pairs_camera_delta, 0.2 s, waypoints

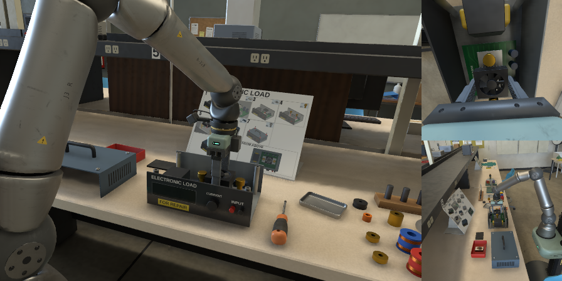R 26 94 731, -5 95 30, 32 -27 91, 67. Base. Camera 388, 6 -95 -30

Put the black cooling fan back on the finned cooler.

position x=+2 y=+0 z=+0 rotation rx=-0.2 ry=-0.1 rz=+0.0 grip=-10 | base forward=+0 left=+0 turn_left=+0.0
